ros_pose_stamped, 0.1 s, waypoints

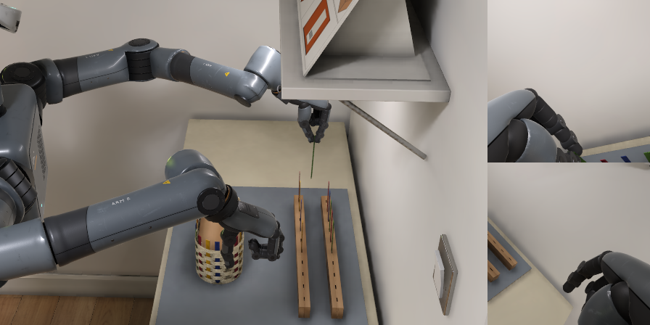R 517 -372 305, 0 0 -100, 100 0 0, 45, tips 17 5 123, 27 88 125, 6 44 74, -13 40 67. L 744 85 262, 7 -5 -100, -98 -19 -6, 0, tips 16 -40 123, 24 -50 124, 6 -44 69, -13 -40 61. Base. Camera 332 -1339 1134, 14 83 -54, 99 -17 0
right_pose: {position: {x: 0.5171, y: -0.3722, z: 0.3051}, orientation: {x: 0.707, y: 0.707, z: -0.001, w: 0.002}}
right_gripper: {position: 0.0448}
right_thumb: {thumb_x: 0.0165, thumb_y: 0.0047, thumb_z: 0.1234}
right_index: {index_x: 0.0273, index_y: 0.0879, index_z: 0.1249}
right_middle: {middle_x: 0.0056, middle_y: 0.0442, middle_z: 0.0744}
right_ring: {ring_x: -0.0131, ring_y: 0.0404, ring_z: 0.0666}
left_pose: {position: {x: 0.7445, y: 0.0852, z: 0.2625}, orientation: {x: -0.770, y: 0.637, z: -0.044, w: 0.001}}
left_gripper: {position: 0.0000}
left_thumb: {thumb_x: 0.0158, thumb_y: -0.0402, thumb_z: 0.1229}
left_index: {index_x: 0.0238, index_y: -0.0503, index_z: 0.1243}
left_middle: {middle_x: 0.0056, middle_y: -0.0438, middle_z: 0.0693}
left_ring: {ring_x: -0.0132, ring_y: -0.0403, ring_z: 0.0611}
base: {forward: 0.0000, left: 0.0000, turn_left: 0.000}

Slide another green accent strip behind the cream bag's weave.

right_pose: {position: {x: 0.5173, y: -0.3720, z: 0.3056}, orientation: {x: 0.708, y: 0.707, z: -0.004, w: 0.000}}
right_gripper: {position: 0.0447}
right_thumb: {thumb_x: 0.0167, thumb_y: 0.0048, thumb_z: 0.1234}
right_index: {index_x: 0.0269, index_y: 0.0881, index_z: 0.1248}
right_middle: {middle_x: 0.0056, middle_y: 0.0442, middle_z: 0.0746}
right_ring: {ring_x: -0.0133, ring_y: 0.0404, ring_z: 0.0667}
left_pose: {position: {x: 0.6742, y: 0.0265, z: 0.2663}, orientation: {x: -0.667, y: 0.744, z: -0.043, w: -0.006}}
left_gripper: {position: 0.0002}
left_thumb: {thumb_x: 0.0179, thumb_y: -0.0487, thumb_z: 0.1199}
left_index: {index_x: 0.0229, index_y: -0.0421, index_z: 0.1210}
left_middle: {middle_x: 0.0056, middle_y: -0.0438, middle_z: 0.0658}
left_ring: {ring_x: -0.0132, ring_y: -0.0413, ring_z: 0.0577}
